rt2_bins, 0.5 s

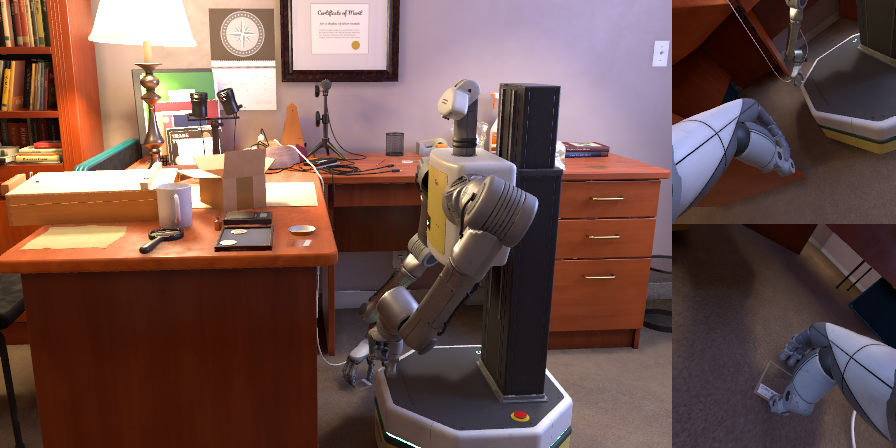R 270 -477 24, 1 0 -100, 87 49 1, 57, tips 13 14 134, 25 88 135, 6 88 135, -11 89 131. L 299 329 471, 0 0 -100, -17 98 0, 0, tips 19 -45 119, 20 -55 120, 7 -48 69, -11 -46 61. Camera 516 1695 1186, -7 -97 -25, -100 7 0

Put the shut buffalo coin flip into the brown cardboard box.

0 127 127 123 128 128 128 114 128 128 128 128 128 128 128 128 128 128 128 128 128 128 128 128 128 128 255 126 139 133 127 117 135 128 128 130 128 128 130
